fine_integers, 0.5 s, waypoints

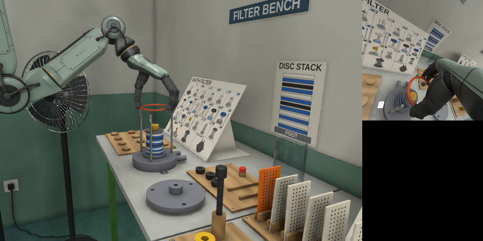R 456 218 197, 1 0 -100, 100 4 1, 91, tips 20 1 149, 27 111 150, 5 112 150, -16 107 145. Base. Camera 657 -651 353, -13 97 -23, 99 13 1
45627,21784,19725,21728,22639,59,9114,1951,127,14902,2734,11119,14992,520,11183,14991,-1608,10695,14514,0,0,0

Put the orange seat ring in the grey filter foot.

45479,21740,9689,21753,22679,-452,7663,1948,1055,14960,2700,10655,15098,530,10739,14984,-1613,10707,14514,-6,0,4
